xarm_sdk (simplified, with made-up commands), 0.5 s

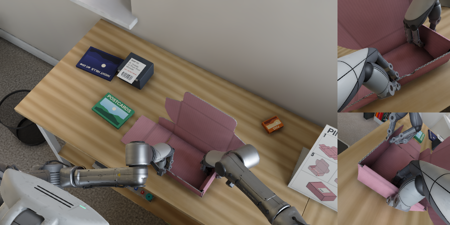R 569 -166 35, -1 -16 -99, 4 99 -16, 20, tips 16 33 134, 25 68 135, 7 69 134, -12 67 131. L 491 -7 52, -13 -20 -97, -99 9 11, 0, tips 16 -35 133, 24 -48 134, 6 -49 131, -12 -49 130. Base. Camera 57 -236 1323, 44 24 -87, 52 -86 3
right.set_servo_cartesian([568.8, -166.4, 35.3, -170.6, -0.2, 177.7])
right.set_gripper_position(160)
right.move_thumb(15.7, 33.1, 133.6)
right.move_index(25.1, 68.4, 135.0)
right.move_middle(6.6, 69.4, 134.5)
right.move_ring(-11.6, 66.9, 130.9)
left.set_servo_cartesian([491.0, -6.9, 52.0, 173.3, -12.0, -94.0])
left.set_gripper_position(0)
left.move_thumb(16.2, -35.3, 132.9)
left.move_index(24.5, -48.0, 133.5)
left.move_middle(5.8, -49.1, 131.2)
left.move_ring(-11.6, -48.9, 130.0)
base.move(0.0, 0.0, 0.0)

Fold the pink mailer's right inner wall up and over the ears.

right.set_servo_cartesian([569.3, -169.5, 33.3, -187.4, -0.2, 177.7])
right.set_gripper_position(0)
right.move_thumb(21.2, 75.3, 112.5)
right.move_index(22.2, 46.1, 126.7)
right.move_middle(5.7, 56.9, 129.9)
right.move_ring(-11.6, 60.8, 129.0)
left.set_servo_cartesian([489.6, -5.6, 43.2, 172.8, -11.8, -93.9])
left.move_thumb(21.1, -74.6, 113.7)
left.move_index(17.6, -27.6, 121.4)
left.move_middle(5.5, -43.7, 128.5)
left.move_ring(-11.2, -45.0, 128.2)
